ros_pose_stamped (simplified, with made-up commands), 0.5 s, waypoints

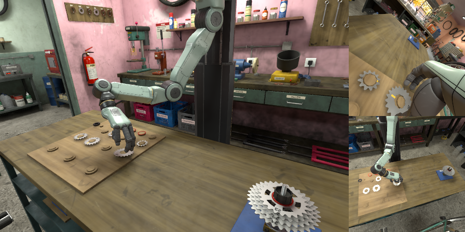R 587 -252 53, 16 1 -99, 40 91 7, 71, tips 19 11 149, 31 101 150, 8 102 150, -13 48 80. Base. Camera 1150 226 450, -86 -36 -37, -36 93 -5
pose: {position: {x: 0.5865, y: -0.2517, z: 0.0532}, orientation: {x: 0.205, y: 0.975, z: 0.020, w: 0.080}}
gripper: {position: 0.0708}
thumb: {thumb_x: 0.0190, thumb_y: 0.0114, thumb_z: 0.1487}
index: {index_x: 0.0310, index_y: 0.1009, index_z: 0.1501}
middle: {middle_x: 0.0081, middle_y: 0.1016, middle_z: 0.1500}
ring: {ring_x: -0.0135, ring_y: 0.0479, ring_z: 0.0801}
base: {forward: 0.0000, left: 0.0000, turn_left: 0.000}

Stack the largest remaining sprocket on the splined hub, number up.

pose: {position: {x: 0.5894, y: -0.2502, z: 0.0431}, orientation: {x: 0.207, y: 0.975, z: 0.020, w: 0.075}}
gripper: {position: 0.0783}
thumb: {thumb_x: 0.0191, thumb_y: 0.0074, thumb_z: 0.1487}
index: {index_x: 0.0310, index_y: 0.1049, index_z: 0.1501}
middle: {middle_x: 0.0081, middle_y: 0.1046, middle_z: 0.1499}
ring: {ring_x: -0.0135, ring_y: 0.0479, ring_z: 0.0802}
